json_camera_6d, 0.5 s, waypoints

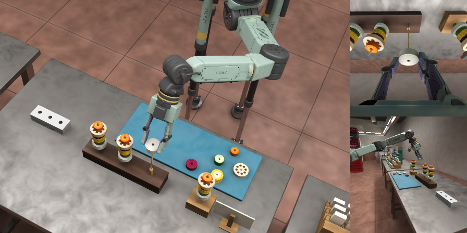R -66 79 1475, -30 87 40, 88 41 -23, 47. Base. Camera 1457, 8 -60 -80
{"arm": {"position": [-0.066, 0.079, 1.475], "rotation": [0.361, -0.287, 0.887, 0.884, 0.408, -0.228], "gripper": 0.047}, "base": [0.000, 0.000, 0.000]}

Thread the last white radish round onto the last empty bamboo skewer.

{"arm": {"position": [-0.072, 0.121, 1.531], "rotation": [0.351, -0.287, 0.891, 0.888, 0.403, -0.220], "gripper": 0.042}, "base": [0.000, 0.000, 0.000]}
